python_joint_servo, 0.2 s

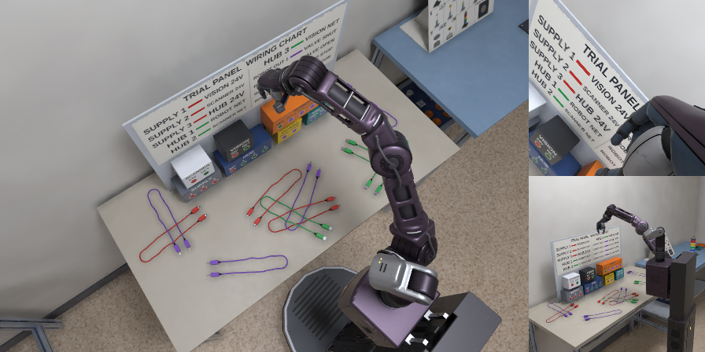R joints 143 10 -134 37 -47 81 -163, 588 -127 523, 0 0 -100, 100 0 0, 16, tips 12 19 105, 13 59 105, 5 36 62, -8 34 55, -18 33 50. Torso joints 661. Base. Camera 209 263 1322, 28 -26 -92, -71 -71 -1
arm.servo_j([2.503, 0.179, -2.337, 0.652, -0.826, 1.410, -2.844])
arm.gripper.move(0.016)
arm.move_thumb(0.012, 0.019, 0.105)
arm.move_index(0.013, 0.059, 0.105)
arm.move_middle(0.005, 0.036, 0.062)
arm.move_ring(-0.008, 0.034, 0.055)
arm.move_little(-0.018, 0.033, 0.050)
torso.move(0.661)
base.move(0.000, 0.000, 0.000)

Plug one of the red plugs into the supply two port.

arm.servo_j([2.506, 0.184, -2.337, 0.659, -0.827, 1.407, -2.842])
arm.move_index(0.013, 0.060, 0.106)
arm.move_middle(0.005, 0.036, 0.063)
arm.move_ring(-0.009, 0.034, 0.055)
base.move(0.012, 0.019, 0.072)
